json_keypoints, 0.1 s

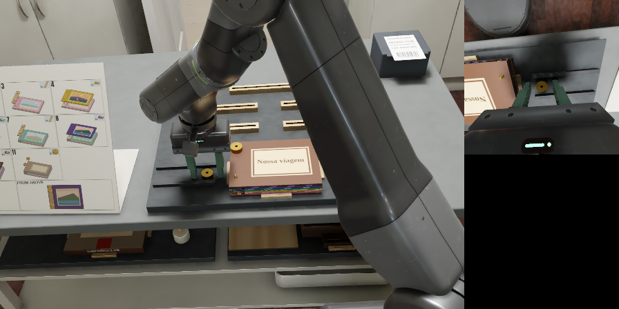R 462 316 917, 0 0 -100, 4 100 0, 44. Base. Camera -198 222 1586, 72 4 -69, -2 -100 -8
{"arm": {"points": [461.9, 315.3, 1037.3, 461.1, 283.7, 917.1, 463.4, 347.9, 917.4]}, "base": [0.0, 0.0, 0.000]}

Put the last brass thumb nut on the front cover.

{"arm": {"points": [462.3, 315.8, 1037.4, 462.0, 303.8, 917.4, 462.8, 328.0, 917.4]}}
